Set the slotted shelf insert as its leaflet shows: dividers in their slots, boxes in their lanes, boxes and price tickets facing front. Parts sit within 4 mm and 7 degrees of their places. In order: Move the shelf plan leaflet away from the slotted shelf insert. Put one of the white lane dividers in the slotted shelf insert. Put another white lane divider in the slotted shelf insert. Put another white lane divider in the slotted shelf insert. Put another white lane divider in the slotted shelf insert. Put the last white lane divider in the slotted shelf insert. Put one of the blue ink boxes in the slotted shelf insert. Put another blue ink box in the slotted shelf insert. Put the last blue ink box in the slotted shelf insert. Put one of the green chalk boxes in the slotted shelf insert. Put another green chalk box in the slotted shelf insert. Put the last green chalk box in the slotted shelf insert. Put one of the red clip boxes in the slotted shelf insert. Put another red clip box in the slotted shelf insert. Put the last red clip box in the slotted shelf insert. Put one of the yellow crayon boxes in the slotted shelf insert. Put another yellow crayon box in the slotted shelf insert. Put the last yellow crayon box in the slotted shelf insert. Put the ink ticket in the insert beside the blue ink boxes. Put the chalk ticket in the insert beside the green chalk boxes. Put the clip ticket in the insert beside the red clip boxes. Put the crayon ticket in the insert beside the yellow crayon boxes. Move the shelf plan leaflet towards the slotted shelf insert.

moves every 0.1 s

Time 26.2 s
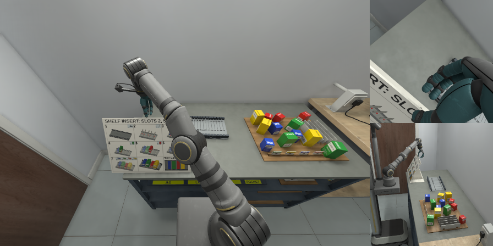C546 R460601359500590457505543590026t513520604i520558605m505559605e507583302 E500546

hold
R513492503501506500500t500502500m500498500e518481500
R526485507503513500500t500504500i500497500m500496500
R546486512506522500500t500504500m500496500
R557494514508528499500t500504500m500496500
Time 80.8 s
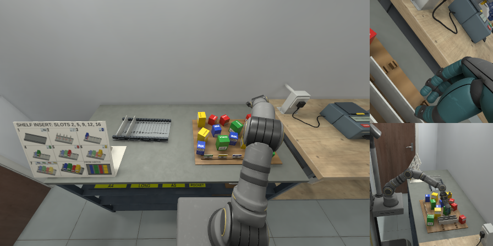C546 R618642379499600499599501513013t512527604i520552605m505552605e558573307 E500546

R519536521501513499500
R509524510
R504512504
hold
hold
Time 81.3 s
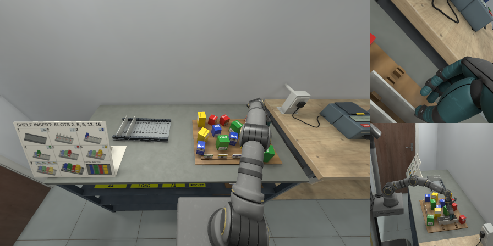C546 R623652385500600500600500501013t512527604i520552605m505552605e562587314 E500546

hold
hold
hold
R500499500
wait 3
R499502499
R497506498
R497511498
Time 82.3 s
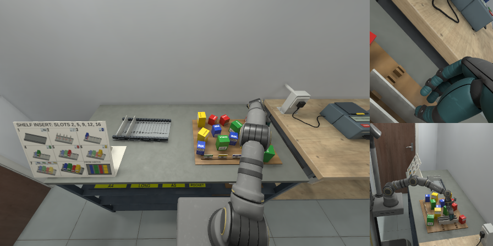C546 R622653385500600500600500501013t512527604i520552605m505552605e561587314 E500546

R499515499
R500516500
R500513500
R500507500
hold
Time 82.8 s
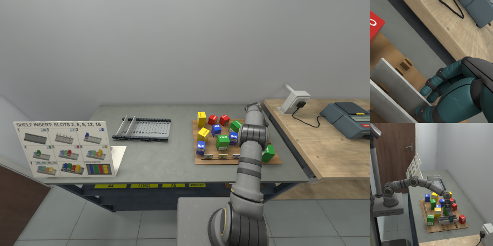C546 R622659384500600500600500501013t512527604i520552605m505552605e561588315 E500546

hold
hold
Rt501505500i500496500m500495500
R500500500
Rt500505500m500495500
Rt500505500i500496500m500494500
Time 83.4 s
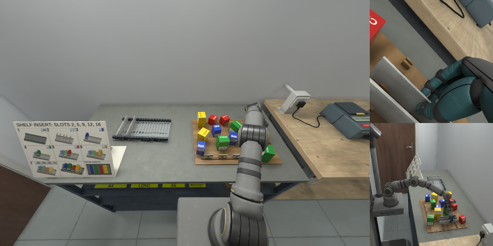C546 R622659385500600500600500501004t513532605i520549605m505547606e561589315 E500546

Rt500504500i500496500m500495500
Ri500496500m500497500
Rt500500499i500496500m500500499
Rt500505498i500499499m500496498
Rt501512496i499497498m499493497
